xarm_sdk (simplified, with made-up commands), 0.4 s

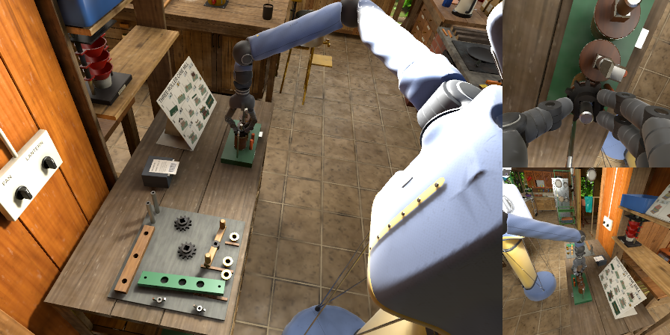R 727 -540 167, -3 2 -100, -92 -40 2, 30, tips 0 -29 176, 15 23 178, -15 25 178. Base. Camera 396 560 1116, 16 -67 -73, -95 -31 7
arm.set_servo_cartesian([727.1, -540.3, 167.0, 178.8, 2.0, -66.5])
arm.set_gripper_position(167)
arm.move_thumb(0.0, -28.7, 176.3)
arm.move_index(15.2, 22.9, 178.2)
arm.move_middle(-15.2, 24.6, 178.2)
base.move(0.0, 0.0, 0.0)

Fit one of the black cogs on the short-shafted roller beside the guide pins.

arm.set_servo_cartesian([727.0, -540.1, 177.8, 178.7, 2.0, -66.5])
arm.set_gripper_position(187)
arm.move_thumb(0.0, -29.4, 176.3)
arm.move_index(15.2, 27.6, 178.2)
arm.move_middle(-15.2, 27.1, 178.2)
